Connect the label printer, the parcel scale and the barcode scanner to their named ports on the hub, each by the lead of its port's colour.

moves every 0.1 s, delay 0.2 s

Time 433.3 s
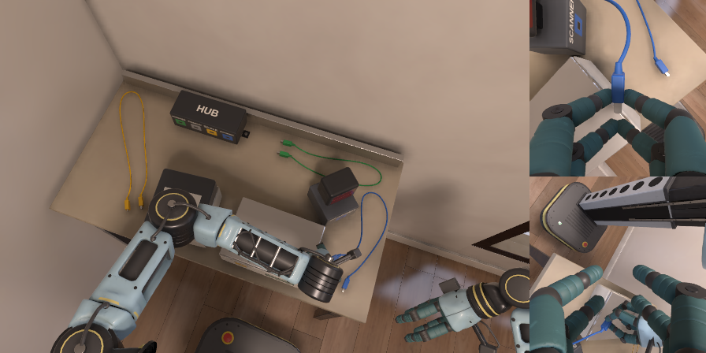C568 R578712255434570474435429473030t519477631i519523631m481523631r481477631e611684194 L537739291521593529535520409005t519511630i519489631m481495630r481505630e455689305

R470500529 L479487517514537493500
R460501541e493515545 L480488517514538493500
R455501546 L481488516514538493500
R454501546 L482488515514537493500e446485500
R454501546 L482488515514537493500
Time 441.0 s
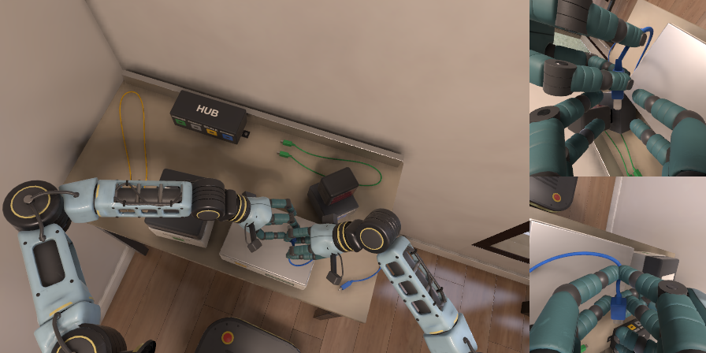C568 R521723296433574500426433502000t519496631i519506631m481514631r481488631e595699231 L515723311574567496434571474028t518522631i519478631m481478631r481522631e400673300

R547516504510492484500 L470474507
R549530505512490480500 L483477510501501499500t500495500i500505500m500505500r500496500
R550539506514488477500 L509486516503503497500e509496507
R550543506514488476500 L534496522506505495500t500495500m500505500r500496500e532500520
R552544507514488476500 L550502527507506494500t500496500i500504500m500504500r500496500e544504527
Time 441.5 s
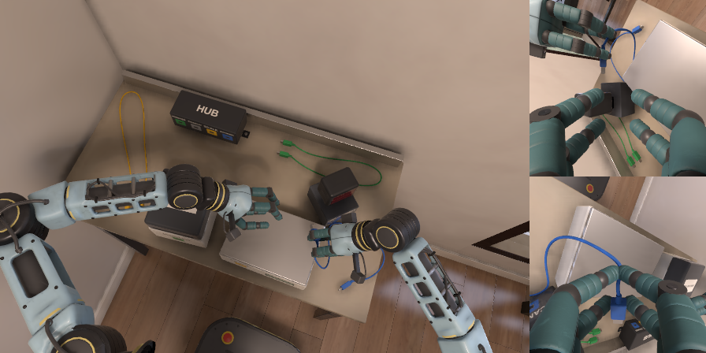C568 R538731299449586505414450485000t519496631i519506631m481514631r481488631e599695228 L507714315575566496435572475022t518519631i519481631m481481631r481519631e393671296

R552544507514488476500 L555504527508507494500t500497499i500505499m500505499r500496499e548506526
R551544506514488476500 L555503527508506494500t500490496i500516494m500516494r500485494
R546543505513489478500 L555503526508506493500t500496498i500505498m500506498r500495498
R538543505512490481500 L554503526508506493500t500491497i500513495m500513495r500487495
R527543507509493486500 L554504526508506493500t500505502i500493503m500492503r500506503
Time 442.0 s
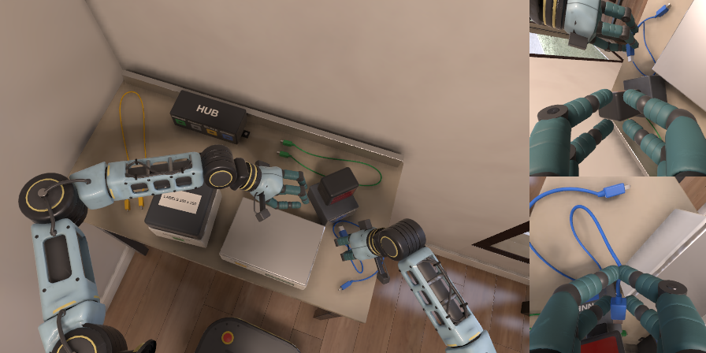C568 R560750303478596517408485463000t519496631i519506631m481514631r481488631e602696222 L528715327579561495439579489002t518510628i519492628m481493628r481509628e412674306

R514544508505496491500 L552505525508506493500
R504536507 L545508522507505494500
R499522504 L535512517506503495500r500504502
L523516511504502497500t500501501
R498502499 L512520505
